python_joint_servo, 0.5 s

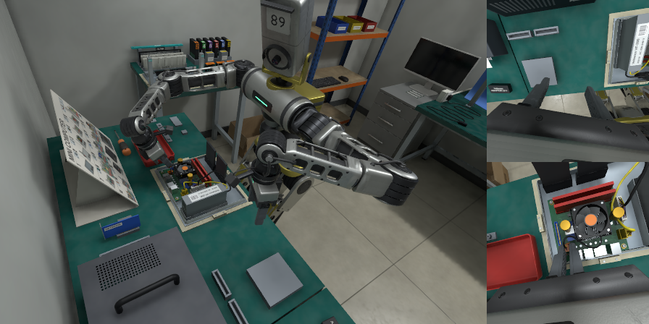R joints 82 17 -88 67 -74 105 -128, 437 -82 86, -48 0 -88, 0 100 0, 8. L joints 139 77 -123 121 107 -97 22, 339 331 219, 0 0 -100, -34 -94 0, 69. Torso joints 373. Base. Camera 677 675 777, -47 -60 -64, -84 52 13
right.servo_j([1.433, 0.297, -1.535, 1.175, -1.300, 1.832, -2.226])
right.gripper.move(0.008)
left.servo_j([2.428, 1.336, -2.152, 2.105, 1.860, -1.697, 0.386])
left.gripper.move(0.069)
torso.move(0.373)
base.move(0.000, 0.000, 0.000)

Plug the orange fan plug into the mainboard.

right.servo_j([1.412, 0.290, -1.546, 1.164, -1.322, 1.811, -2.243])
right.gripper.move(0.000)
